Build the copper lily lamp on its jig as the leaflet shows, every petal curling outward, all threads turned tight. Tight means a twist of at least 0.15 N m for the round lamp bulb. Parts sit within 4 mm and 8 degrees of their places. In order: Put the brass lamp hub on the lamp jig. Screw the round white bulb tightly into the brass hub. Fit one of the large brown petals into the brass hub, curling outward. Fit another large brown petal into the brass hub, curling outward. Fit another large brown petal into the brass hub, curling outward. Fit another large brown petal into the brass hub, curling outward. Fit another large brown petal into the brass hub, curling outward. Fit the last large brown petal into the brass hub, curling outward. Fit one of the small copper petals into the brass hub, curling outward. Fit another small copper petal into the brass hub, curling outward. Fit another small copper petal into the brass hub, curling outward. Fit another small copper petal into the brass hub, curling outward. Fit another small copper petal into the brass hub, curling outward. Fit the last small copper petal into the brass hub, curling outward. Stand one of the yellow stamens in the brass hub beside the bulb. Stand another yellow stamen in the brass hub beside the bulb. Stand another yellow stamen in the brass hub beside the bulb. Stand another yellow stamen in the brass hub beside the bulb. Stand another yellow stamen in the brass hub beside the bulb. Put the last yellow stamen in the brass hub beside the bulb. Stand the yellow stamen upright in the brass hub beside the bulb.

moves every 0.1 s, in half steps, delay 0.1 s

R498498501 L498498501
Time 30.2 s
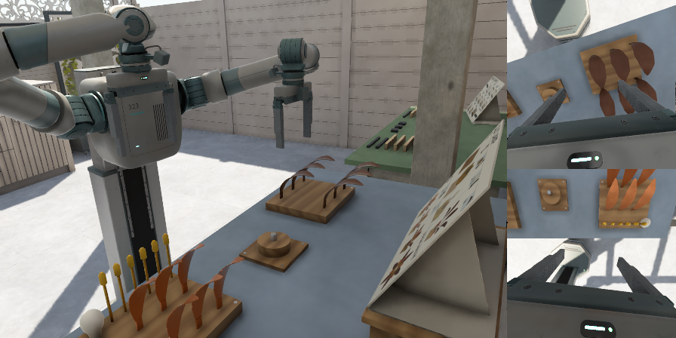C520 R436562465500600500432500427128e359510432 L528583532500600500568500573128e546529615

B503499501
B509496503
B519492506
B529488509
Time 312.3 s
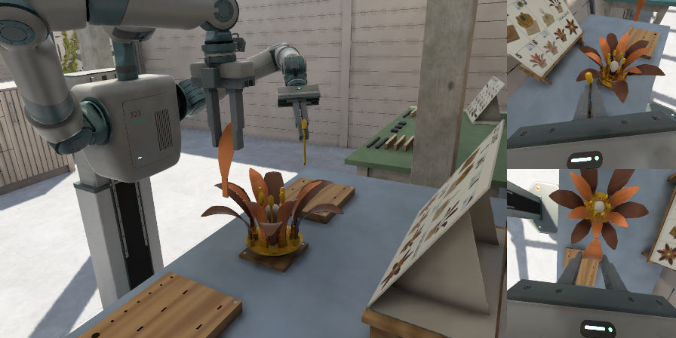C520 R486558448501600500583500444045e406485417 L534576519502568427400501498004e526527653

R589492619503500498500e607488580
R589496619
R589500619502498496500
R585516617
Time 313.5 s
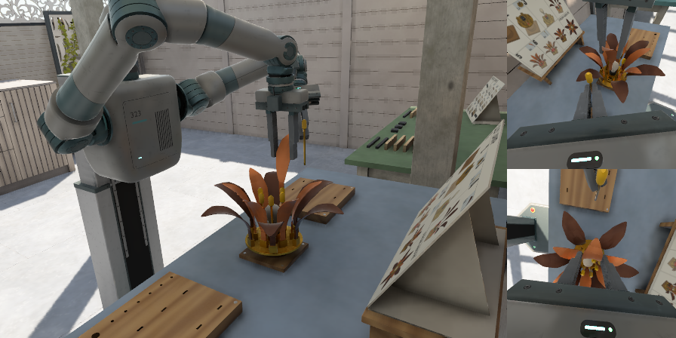C520 R517583489502600502583499445045e446492444 L534576519502568427400501498004e526527653

R496558500
R497532499
hold
hold
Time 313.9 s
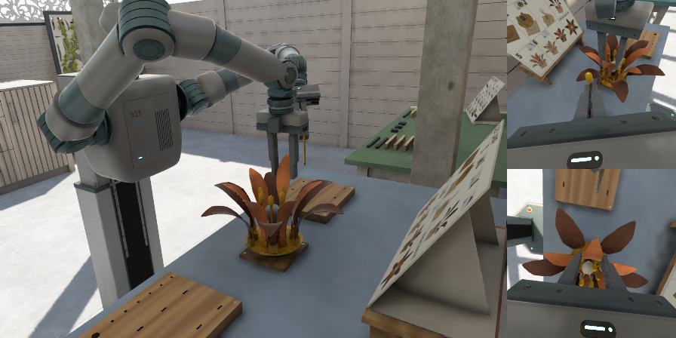C520 R517595489502600502583499445045e449497443 L534576519502568427400501498004e526527653

hold
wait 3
R495498496
hold
hold
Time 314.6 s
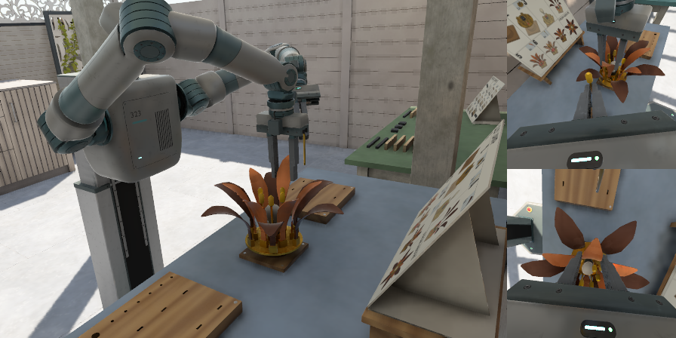C520 R517595489502600502583499445045e449497443 L534576519502568427400501498004e526527653

hold
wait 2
R497502499
R496508500
R497512502
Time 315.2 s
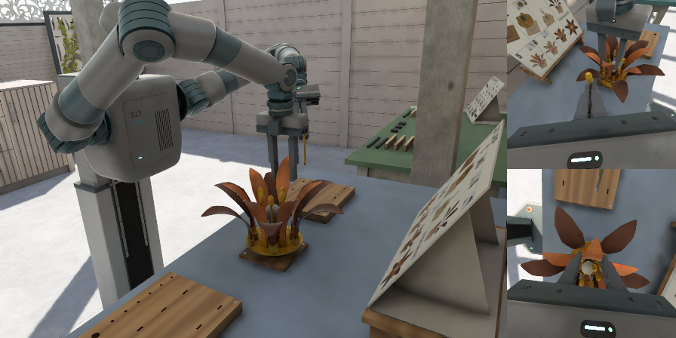C520 R517595488502600502583499445045e449497442 L534576519502568427400501498004e526527653

R497512502
R498512501
R497512499
R497512499
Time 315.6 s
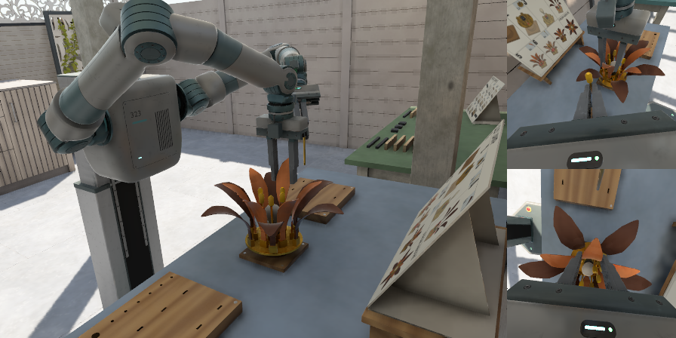C520 R517598489502600502583499445045e450498442 L534576519502568427400501498004e526527653

R497512499
R497512499
R496512500
R496512500
